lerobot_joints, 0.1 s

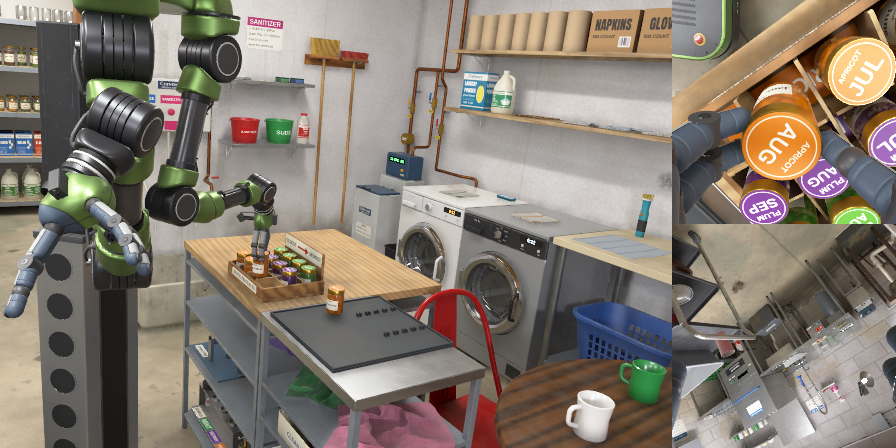R joints 59 12 135 -36 -111 -66, 287 -676 1304, 43 -70 -57, 88 19 43, 126, tips 0 -75 146, 12 74 147, -12 74 147. L joints 68 -24 120 -17 -61 -152, 162 495 969, -1 -2 -100, -3 100 -2, 41, tips 0 29 145, 12 -29 146, -12 -29 147. Torso joints 814. Base. Camera 651 -1230 1549, -14 96 -25, 98 17 8
{"right_j1.pos": 58.8, "right_j2.pos": 11.7, "right_j3.pos": 135.0, "right_j4.pos": -35.8, "right_j5.pos": -110.7, "right_j6.pos": -65.9, "right_grip.pos": 100, "right_thumb_x.pos": 0.0, "right_thumb_y.pos": -74.9, "right_thumb_z.pos": 145.6, "right_index_x.pos": 11.5, "right_index_y.pos": 73.6, "right_index_z.pos": 146.7, "right_middle_x.pos": -11.5, "right_middle_y.pos": 73.6, "right_middle_z.pos": 146.7, "left_j1.pos": 67.8, "left_j2.pos": -24.1, "left_j3.pos": 119.7, "left_j4.pos": -17.4, "left_j5.pos": -60.6, "left_j6.pos": -152.3, "left_grip.pos": 33, "left_thumb_x.pos": 0.0, "left_thumb_y.pos": 29.2, "left_thumb_z.pos": 144.9, "left_index_x.pos": 11.5, "left_index_y.pos": -29.1, "left_index_z.pos": 146.5, "left_middle_x.pos": -11.5, "left_middle_y.pos": -28.9, "left_middle_z.pos": 146.5, "t1.pos": 814.3, "forward.pos": 0.0, "left.pos": 0.0, "turn_left.pos": 0.0}

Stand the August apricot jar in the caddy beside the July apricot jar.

{"right_j1.pos": 58.8, "right_j2.pos": 11.7, "right_j3.pos": 135.0, "right_j4.pos": -35.7, "right_j5.pos": -110.7, "right_j6.pos": -65.9, "right_grip.pos": 100, "right_thumb_x.pos": 0.0, "right_thumb_y.pos": -74.8, "right_thumb_z.pos": 145.6, "right_index_x.pos": 11.5, "right_index_y.pos": 73.6, "right_index_z.pos": 146.7, "right_middle_x.pos": -11.5, "right_middle_y.pos": 73.6, "right_middle_z.pos": 146.8, "left_j1.pos": 67.7, "left_j2.pos": -23.9, "left_j3.pos": 113.8, "left_j4.pos": -18.6, "left_j5.pos": -55.0, "left_j6.pos": -150.2, "left_grip.pos": 21, "left_thumb_x.pos": 0.0, "left_thumb_y.pos": 15.1, "left_thumb_z.pos": 141.3, "left_index_x.pos": 11.5, "left_index_y.pos": -17.9, "left_index_z.pos": 144.5, "left_middle_x.pos": -11.5, "left_middle_y.pos": -16.3, "left_middle_z.pos": 143.5, "t1.pos": 814.4, "forward.pos": 0.0, "left.pos": -0.1, "turn_left.pos": 0.0}
